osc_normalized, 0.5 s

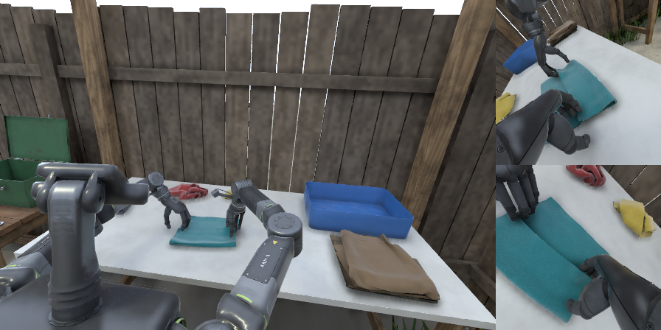R 650 -130 29, -40 0 -92, 87 31 -38, 50, tips 15 16 124, 21 80 125, 5 82 124, -12 83 121, -28 79 109. L 645 110 28, -14 0 -99, -4 100 1, 47, tips 15 -16 124, 21 -77 125, 4 -78 125, -13 -78 121, -27 -80 109. Base. Camera -146 -290 641, 93 11 -35, 13 -99 4

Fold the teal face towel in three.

[0.076, 0.009, 0.174, 0.012, -0.178, 0.020, 0.03, 0.000, 0.000, 0.000, 0.000, -0.011, 0.005, -0.001, -0.044, 0.003, -0.003, -0.040, 0.004, 0.000, 0.000, 0.000, 0.078, 0.017, 0.203, 0.031, -0.107, 0.388, 0.04, 0.000, 0.000, 0.000, 0.000, 0.000, 0.000, 0.000, 0.000, 0.000, 0.000, 0.000, 0.000, 0.000, 0.000, 0.000, 0.000, 0.000, 0.000]
